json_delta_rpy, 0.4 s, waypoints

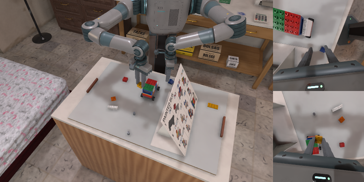R 616 -185 1019, 0 0 -100, -62 -79 0, 30. L 485 -7 951, 1 0 -100, -100 -1 -1, 54. Base. Camera 1431 -167 1876, -66 -4 -75, -3 100 -2

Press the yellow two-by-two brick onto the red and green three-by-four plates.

{"right": {"position": {"x": -37.9, "y": 61.6, "z": -8.6}, "rotation": {"roll": 0.3, "pitch": 0.1, "yaw": 14.9}, "grip": 0.00}, "left": {"position": {"x": -21.7, "y": 35.1, "z": -20.9}, "rotation": {"roll": 0.1, "pitch": 0.4, "yaw": -34.7}}, "base": {"forward": 0.0, "left": 0.1, "turn_left": 0.0}}
